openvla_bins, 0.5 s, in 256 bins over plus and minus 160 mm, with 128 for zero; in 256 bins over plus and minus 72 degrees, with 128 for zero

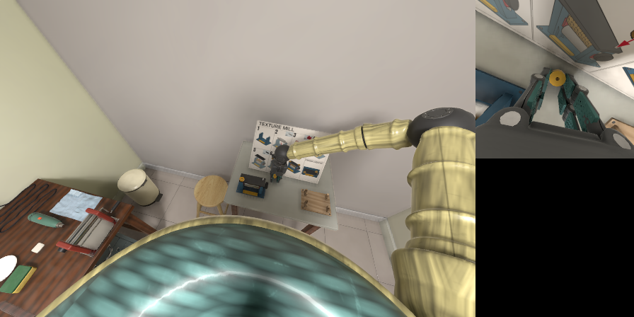R 227 117 970, 0 62 79, 100 6 -5, 26. Camera 862, 0 -62 -78

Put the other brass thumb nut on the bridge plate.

117 94 72 147 116 111 46
